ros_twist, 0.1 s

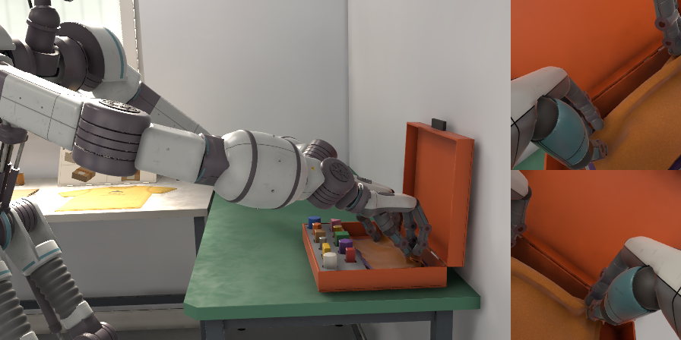R 949 164 64, 31 22 -92, 75 54 38, 0, tips 21 50 155, 31 65 156, 5 65 155. L 858 330 38, 23 6 -97, -94 -26 -24, 16, tips 21 -40 153, 30 -76 155, 6 -76 154. Camera 1138 -1027 461, -41 89 -18, 91 42 -4

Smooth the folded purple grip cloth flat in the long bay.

right_twist: {linear: {x: 0.000, y: 0.000, z: 0.000}, angular: {x: 0.00, y: 0.00, z: 0.00}}
right_gripper: {position: 0.000}
right_thumb: {thumb_x: 0.000, thumb_y: 0.000, thumb_z: 0.000}
right_index: {index_x: 0.000, index_y: 0.000, index_z: 0.000}
right_middle: {middle_x: 0.000, middle_y: 0.000, middle_z: 0.000}
left_twist: {linear: {x: 0.000, y: 0.000, z: 0.000}, angular: {x: 0.00, y: 0.00, z: 0.00}}
left_gripper: {position: 0.016}
left_thumb: {thumb_x: 0.000, thumb_y: 0.000, thumb_z: 0.000}
left_index: {index_x: 0.000, index_y: 0.000, index_z: 0.000}
left_middle: {middle_x: 0.000, middle_y: 0.000, middle_z: 0.000}
